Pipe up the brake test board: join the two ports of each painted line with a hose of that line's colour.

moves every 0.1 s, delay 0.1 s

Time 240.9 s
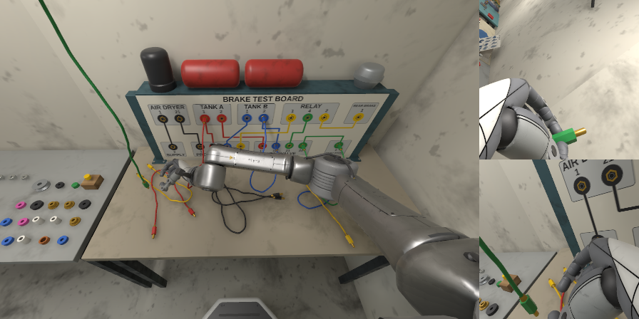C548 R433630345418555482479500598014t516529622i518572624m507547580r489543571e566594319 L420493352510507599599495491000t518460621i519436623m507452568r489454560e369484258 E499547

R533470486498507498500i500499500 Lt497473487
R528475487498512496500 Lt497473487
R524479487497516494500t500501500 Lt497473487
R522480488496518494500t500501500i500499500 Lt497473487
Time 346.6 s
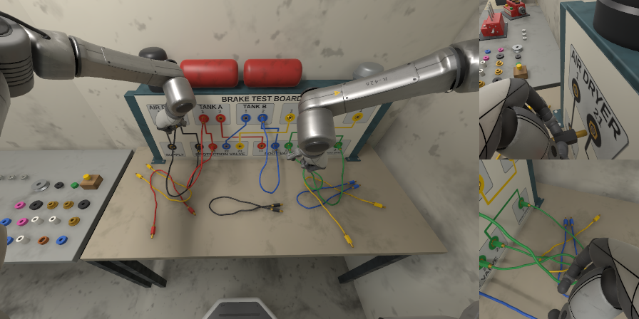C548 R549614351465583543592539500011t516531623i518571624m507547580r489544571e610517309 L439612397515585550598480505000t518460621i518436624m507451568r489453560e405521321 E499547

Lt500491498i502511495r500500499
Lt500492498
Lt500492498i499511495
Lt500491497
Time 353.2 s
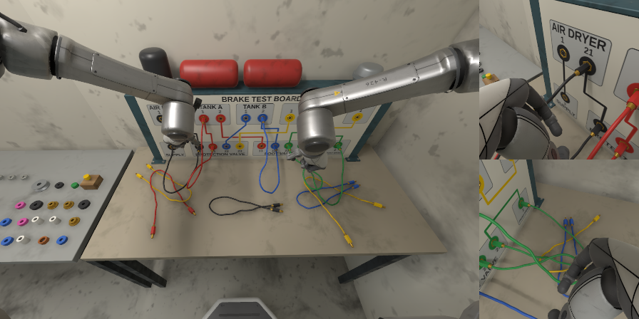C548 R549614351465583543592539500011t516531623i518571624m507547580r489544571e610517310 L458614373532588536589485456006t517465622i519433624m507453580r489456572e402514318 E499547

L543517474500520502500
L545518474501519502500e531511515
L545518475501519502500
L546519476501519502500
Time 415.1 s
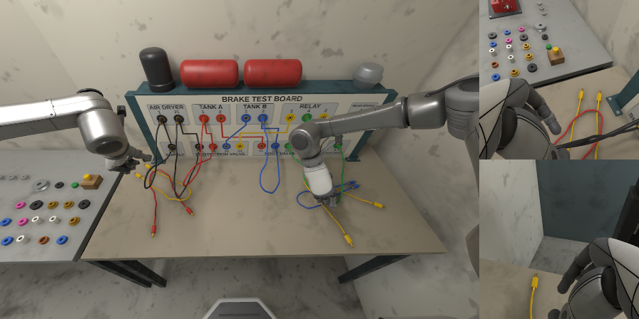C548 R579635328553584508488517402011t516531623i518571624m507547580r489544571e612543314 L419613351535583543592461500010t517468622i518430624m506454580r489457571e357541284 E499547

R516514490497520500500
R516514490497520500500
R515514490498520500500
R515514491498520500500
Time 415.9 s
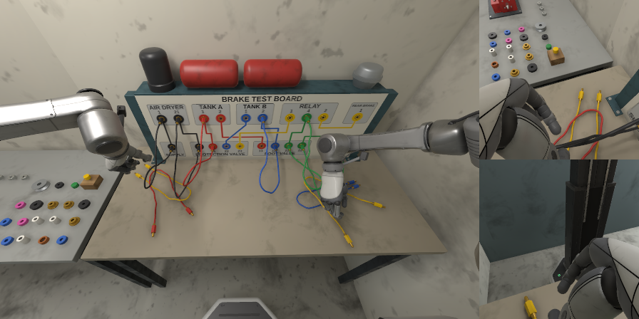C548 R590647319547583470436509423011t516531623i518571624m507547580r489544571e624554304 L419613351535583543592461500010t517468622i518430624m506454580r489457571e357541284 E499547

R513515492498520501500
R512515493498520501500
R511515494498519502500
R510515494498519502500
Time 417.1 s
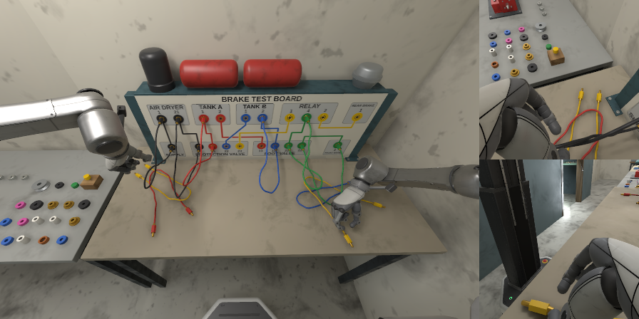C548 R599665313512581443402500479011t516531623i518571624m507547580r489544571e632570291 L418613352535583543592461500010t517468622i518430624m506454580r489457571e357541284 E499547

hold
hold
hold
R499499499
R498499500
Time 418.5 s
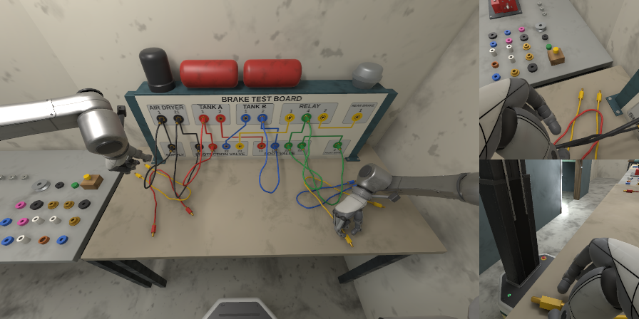C548 R600671308511583445402500481011t516531623i518571624m507547580r489544571e635571287 L418613352535583543592461500010t517468622i518430624m506454580r489457571e357541284 E499547

R499505500
hold
hold
Rt500502500i500498500
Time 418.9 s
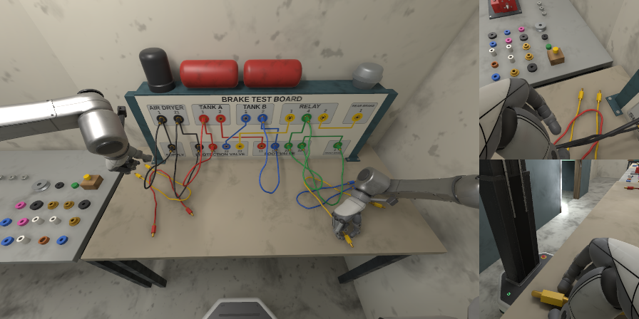C548 R600673308511583445402500481011t516531622i518571624m507547580r489544571e634572287 L419614352535583543592461500010t517468622i518430624m506454580r489457571e357541284 E499547

R500499499t501505500i501495500
Rt501505500
Rt501505500i501495500
Rt501505500i500495500
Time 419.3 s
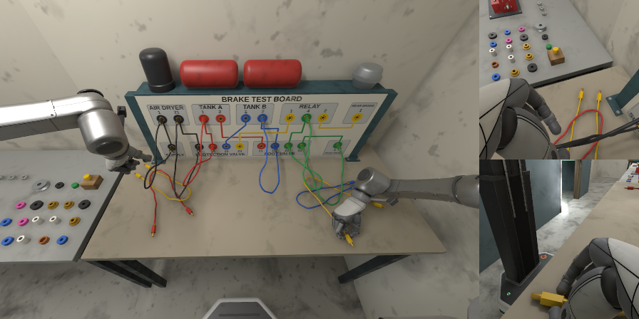C548 R600673308511583445402500481005t517535623i519566624m507547580r489544571e634572287 L418614352535583543592461500010t517468622i518430624m506454580r489457571e357541284 E499547

Rt500504498i500496498
Rt501511496i502489494m500500497r500500497
Rt502519492i504482489
Rt502521491i504481489m500500496r500500497
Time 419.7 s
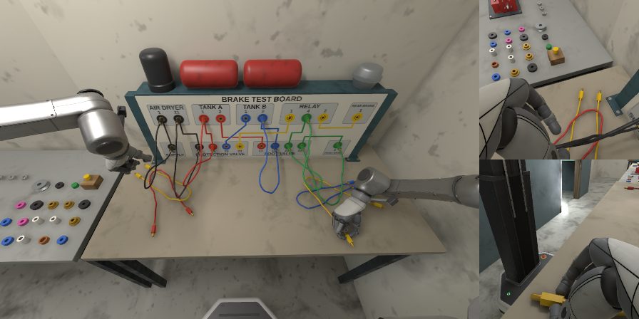C548 R600673308511583445402500481003t517537622i519565623m507547579r489544571e634572287 L419614352535583543592461500010t517468622i518430624m506454580r489457571e357541284 E499547

R500495499t502521491i502481490m500500497r500500497
R500491499t502520491m500500497r500500497
R500485499t502520491m500500497r500500497
R500481499t502520491m500500497r500501497
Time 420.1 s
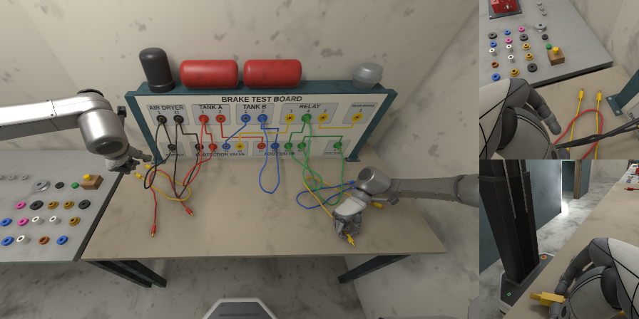C548 R600672308511583445402500481000t518538622i521563623m507547575r489544566e635571287 L418614352535583543592461500010t517468622i518430624m506454580r489457571e357541284 E499547

R499477499t502520491m500500497r500501497
R500477499t502520491m500500497r500501497
R500485499t502520491m500500497
R500494499t502520491m500501497r500501498
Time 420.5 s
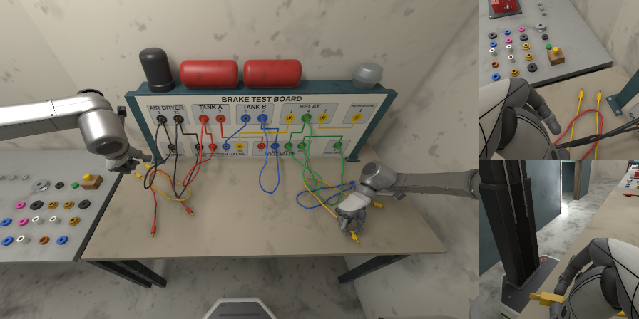C548 R600663308511583445402501481000t518538622i521563623m507547571r489545562e637565286 L418614352535583543592461500010t517468622i518430624m506454580r489457571e357541284 E499547

Rt502520491
Rt502520491m500501499r500502499
R499497499t503520491
R499487499t503520491
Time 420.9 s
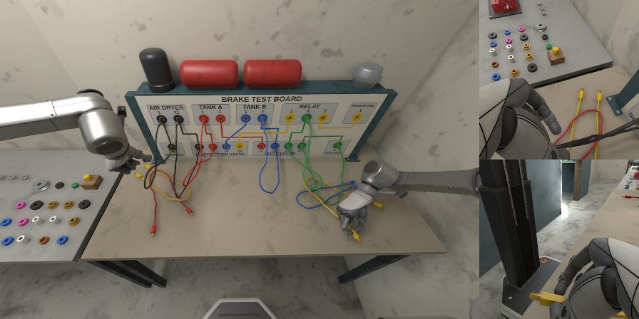C548 R600662308511583445402500481001t518538622i521563623m507548568r489546560e637564285 L418614352535583543592461500010t517468622i518430624m506454580r489457571e357541284 E499547

R500476500500498500500t503521491
R500469502498493498500
R499467503495487496500
R498465504494482495500
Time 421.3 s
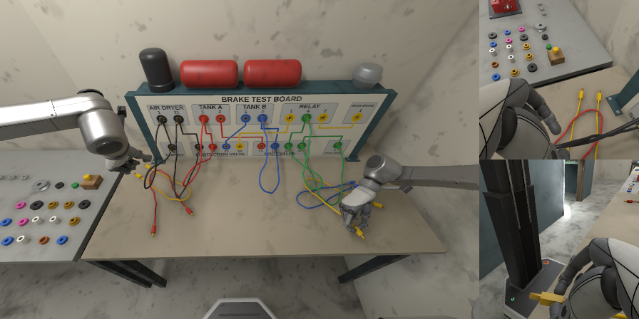C548 R600653308516582445403502474001t518539622i521563623m507548568r489547560e637557287 L418614352535583543592461500010t517468622i518430624m506454580r489457571e357541284 E499547

R498465505494481495500
R498464505494481494500
R499463506494482494500
R499462507495482493500
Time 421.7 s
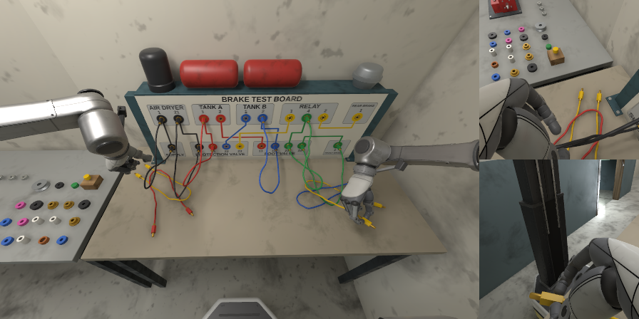C548 R601638310536576446414505450001t518539622i521563623m507548568r489547560e633550294 L419614351535583543592461500010t517468622i518430624m506454580r489457571e357541284 E499547

R499461507495481493500
R499460507496481493500e482477519
R500460508496481492500e482478518
R500459508496481492500e481476517
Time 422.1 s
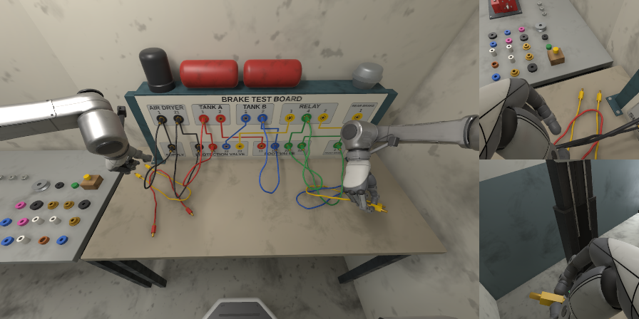C548 R601624314554569452428509431001t518539622i521563623m507548568r489547560e629543299 L418613351535583543592461500010t517468622i518430624m506454580r489457571e357541284 E499547

R500459509497482492500e478469517
R501460509498482492500e475462516
R501458509498481492500e476464513
R501458509498481492500e478468510
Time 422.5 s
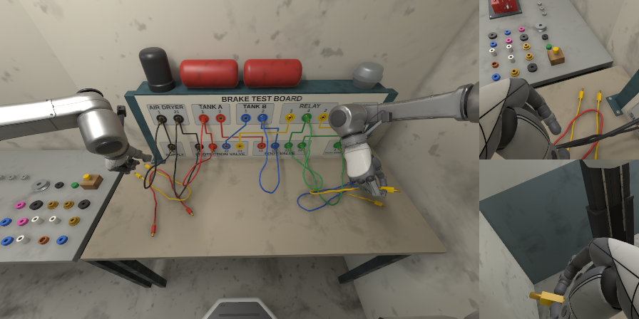C548 R603605319574560469453513413001t518539622i521563623m507548568r489547560e619526305 L419613351535583543592461500010t517468622i518430624m506454580r489457571e357541284 E499547

R501458509499482492500e478466507
R503458510500482492500e479466504
R503458509501482492500e481468501
R503459509501482492500e480466499
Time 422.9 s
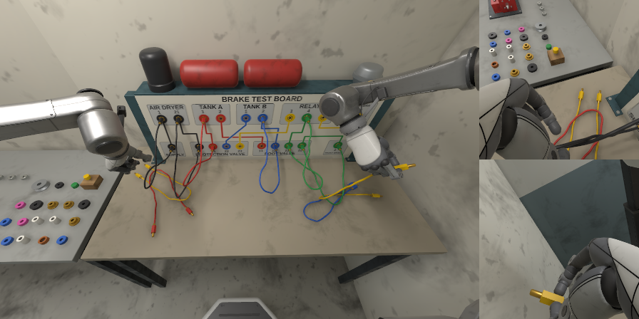C548 R604587324585551490479516404000t518539622i521563623m507548568r489547560e612512306 L419613351535583543592461500010t517468622i518430624m506454580r489457571e357541284 E499547

R503459509501482492500e478463497
R503459509502482492500e478463494
R503459509502482492500e481464490
R503460508503482492500e484467488
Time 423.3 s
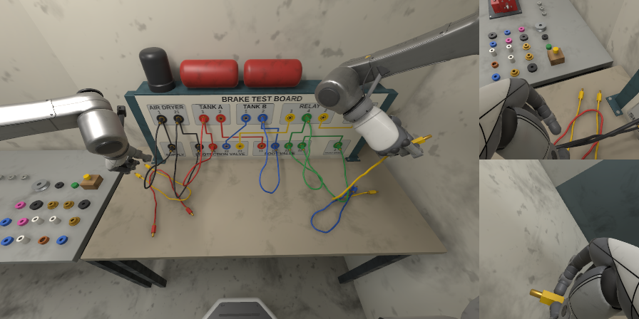C548 R606570330590541514506519402000t518539622i521563623m507548568r489547560e605496302 L419614351535583543592461500010t517468622i518430624m506454580r489457571e357541284 E499547

R503461508503482493500e488470485
R504462508504481493500e493472482
R505462507504482493500e497475480
R504463507505482494500t505520490i501483491e500477478
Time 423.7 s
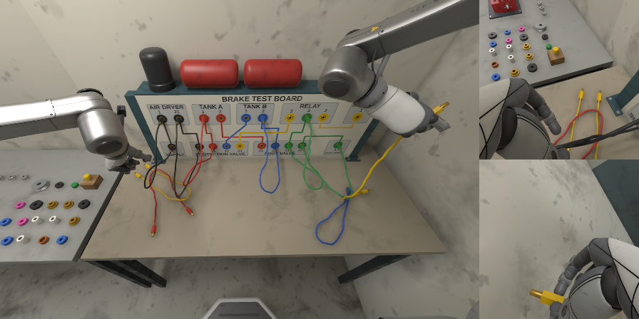C548 R607554335587531540534521408000t518540622i521563623m507548568r489547560e602483294 L419613351535583543592461500010t517468622i518430624m506454580r489457571e357541284 E499547

R504464506505482494500
R505465506505482494500
R505465505506482494500t506520490i499482490
R505467505507482495500t506520490
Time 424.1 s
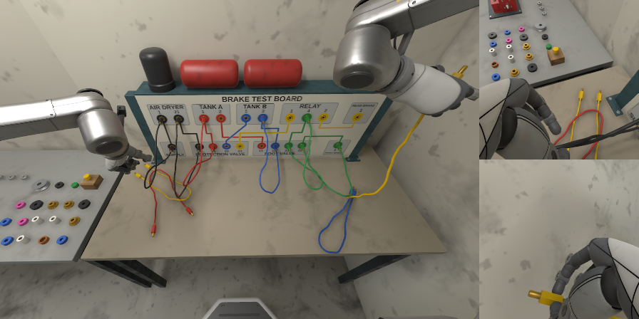C548 R608541338577522560555523420000t518540622i524563623m507548568r489547560e604477286 L419614352535583543592461500010t517468622i518430624m506454580r489457571e357541284 E499547

R505469504507482496500t506520490
R505470503506482496500t506520490i503483491
R505470502507482496500t506520490e525501466
R504472501507482496500t506520490e531509467
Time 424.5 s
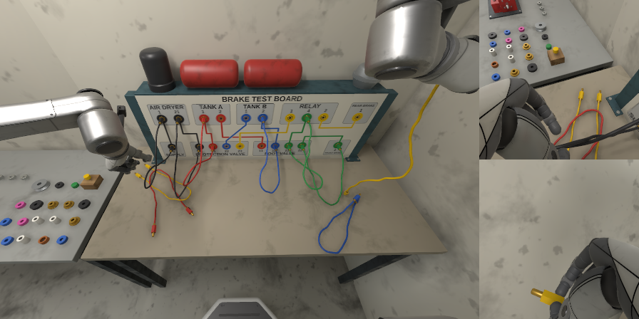C548 R609527342560511579576525440000t518539622i519563623m507548568r489547560e611473272 L419614352535583543592461500010t517468622i518430624m506454580r489457571e357541284 E499547

R504473501507482497500t506520490e535518468
R504474500505488498500t506520490e530519476
R503476500t506520490e519515488
R501485500501499500500t506520490
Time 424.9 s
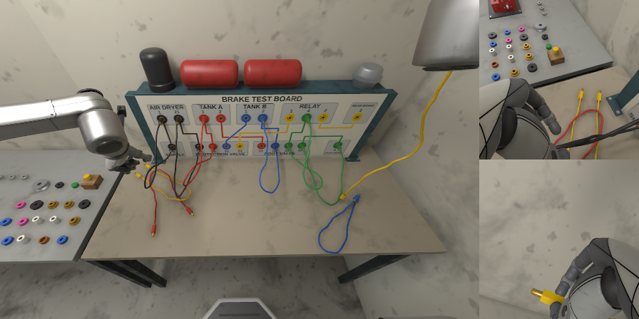C548 R610514344540502592588526461000t518540622i519563623m507548568r489547560e625480257 L418613352535583543592461500010t517468622i518430624m506454580r489457571e357541284 E499547

R499494500t506520490
Rt506520490
Rt506520490
Rt506520490
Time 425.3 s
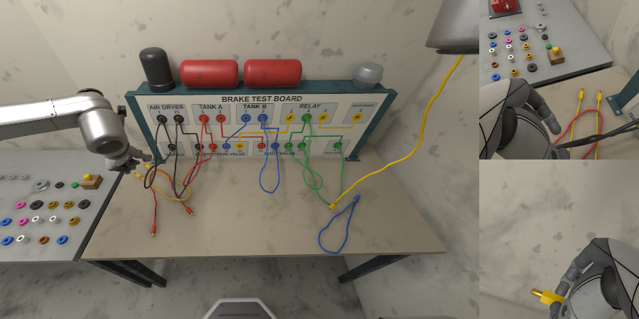C548 R610512344539501592589526462000t518540622i519563623m507548568r489547560e626481256 L419614352535583543592461500010t517468622i518430624m506454580r489457571e357541284 E499547

Rt506520490
R501500498t506520490
R501500498t506520490
Rt506520490
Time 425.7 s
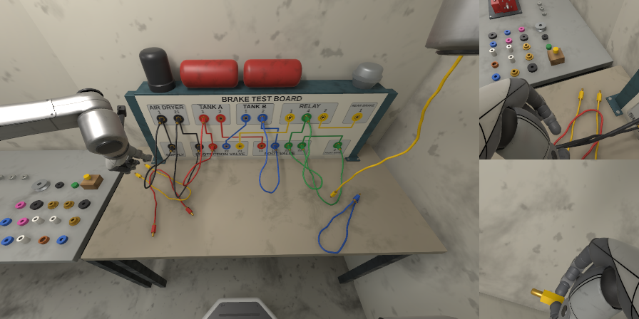C548 R610512344539501592589526462000t518540622i519563623m507548568r489547560e626481257 L419613352535583543592461500010t517468622i518430624m506454580r489457571e357541284 E499547

Rt506520490
Rt506520490
Rt506520490
Rt506520490
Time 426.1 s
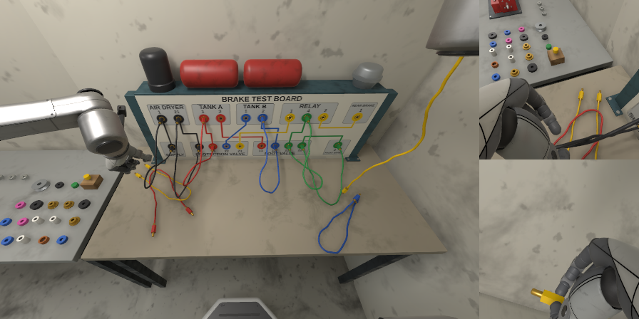C548 R610512344539501592589526462000t518540622i519563623m507548568r489547560e627481256 L419613352535583543592461500010t517468622i518430624m506454580r489457571e357541284 E499547

Rt506520490
Rt505520490
Rt505520490
Rt505520490
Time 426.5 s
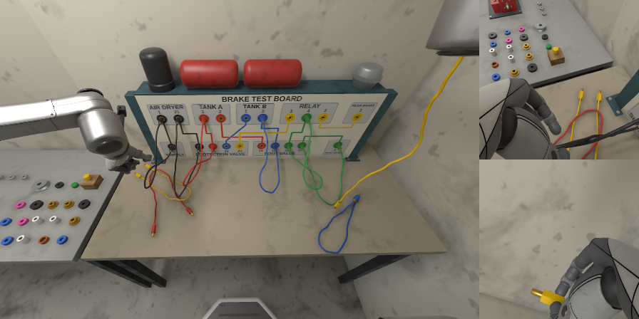C548 R610512344539501592589526462000t518540622i519563623m507548568r489547560e627481256 L419613352535583543592461500010t517468622i518430624m506454580r489457571e357541284 E499547

Rt505520490
Rt505520490
Rt505520490
Rt505520490
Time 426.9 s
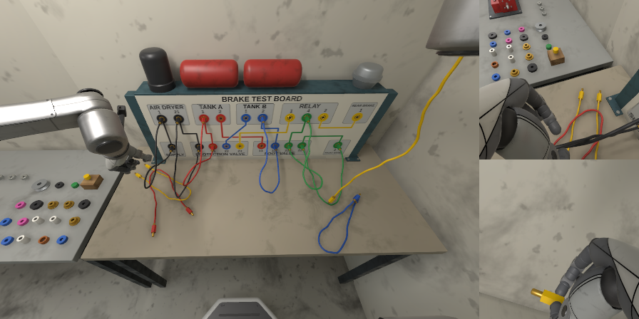C548 R610512344539501592589526462000t518540622i519563623m507548568r489547560e627481256 L419613352535583543592461500010t517468622i518430624m506454580r489457571e357541284 E499547

Rt505520490
Rt505520490
Rt505520490
Rt505520490
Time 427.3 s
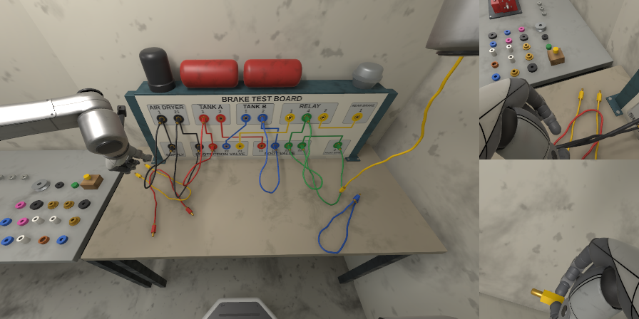C548 R610512344539501592589526462000t518540622i519563623m507548568r489547560e627481256 L419613352535583543592461500010t517468622i518430624m506454580r489457571e357541284 E499547

hold
hold
hold
hold
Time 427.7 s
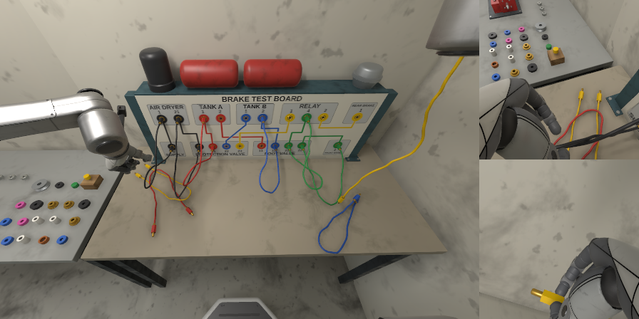C548 R610512344539501592589526462000t518540622i519563623m507548568r489547560e627481256 L419613352535583543592461500010t517468622i518430624m506454580r489457571e357541284 E499547

hold
hold
hold
hold
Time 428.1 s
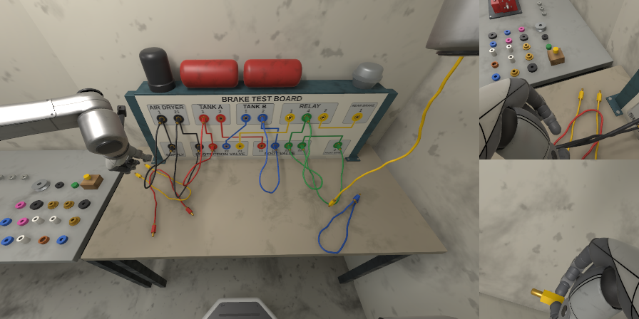C548 R610512344539501592589526462000t518540622i519563623m507548568r489547560e627481256 L419613352535583543592461500010t517468622i518430624m506454580r489457571e357541284 E499547

hold
hold
hold
hold
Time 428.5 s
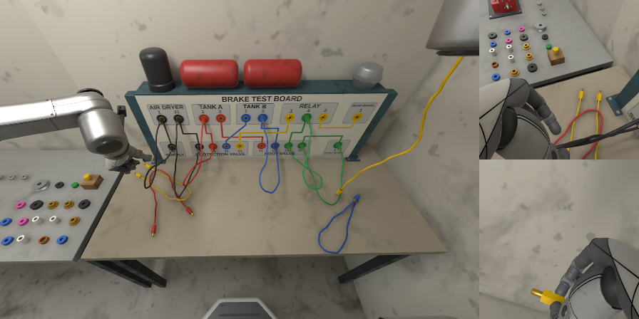C548 R610512344539501592589526462000t518540622i519563623m507548568r489547560e627481256 L419613352535583543592461500010t517468622i518430624m506454580r489457571e357541284 E499547

hold
hold
hold
hold
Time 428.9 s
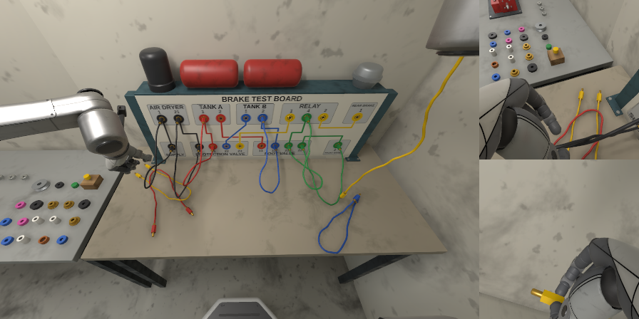C548 R610512344539501592589526462000t518540622i519563623m507548568r489547560e627481256 L419613352535583543592461500010t517468622i518430624m506454580r489457571e357541284 E499547

hold
hold
hold
hold
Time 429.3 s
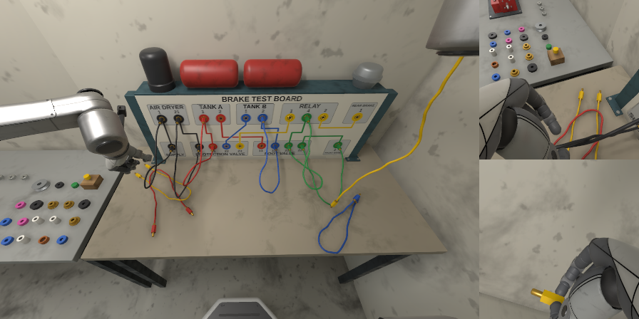C548 R610512344539501592589526462000t518540622i519563623m507548568r489547560e627481256 L419613352535583543592461500010t517468622i518430624m506454580r489457571e357541284 E499547

hold
hold
hold
hold
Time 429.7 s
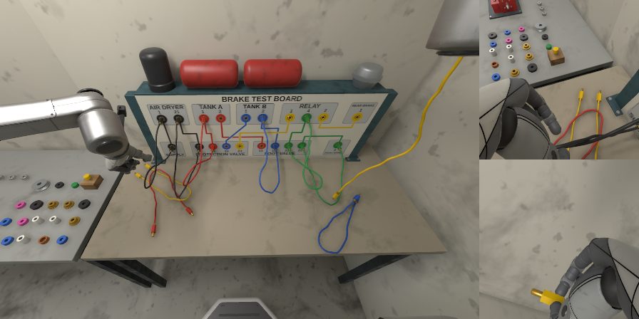C548 R610512344539501592589526462000t518540622i519563623m507548568r489547560e627481256 L419613352535583543592461500010t517468622i518430624m506454580r489457571e357541284 E499547

hold
hold
hold
hold
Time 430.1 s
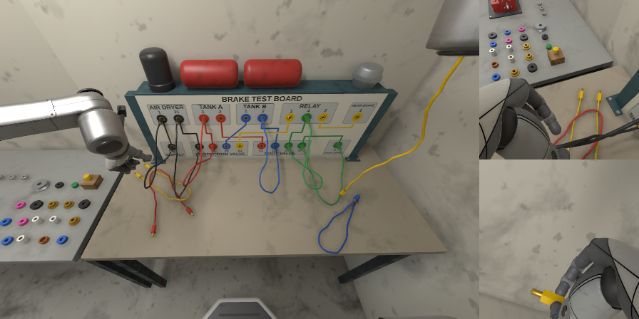C548 R610512344539501592589526462000t518540622i519563623m507548568r489547560e627481256 L419613352535583543592461500010t517468622i518430624m506454580r489457571e357541284 E499547

hold
hold
hold
hold
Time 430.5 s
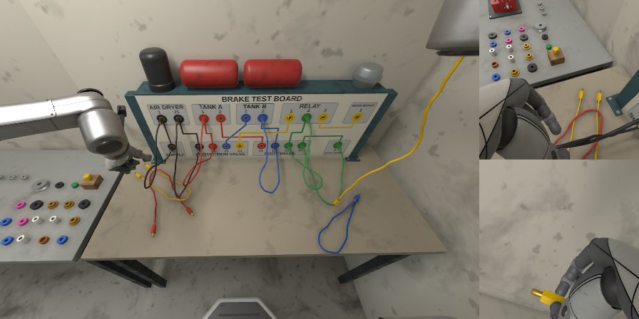C548 R610512344539501592589526462000t518540622i519563623m507548568r489547560e627481256 L419613352535583543592461500010t517468622i518430624m506454580r489457571e357541284 E499547

hold
hold
hold
hold
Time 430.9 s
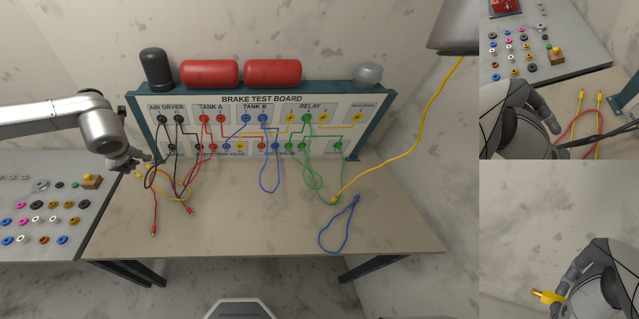C548 R610512344539501592589526462000t518540622i519563623m507548568r489547560e627481256 L419613352535583543592461500010t517468622i518430624m506454580r489457571e357541284 E499547

hold
hold
hold
hold
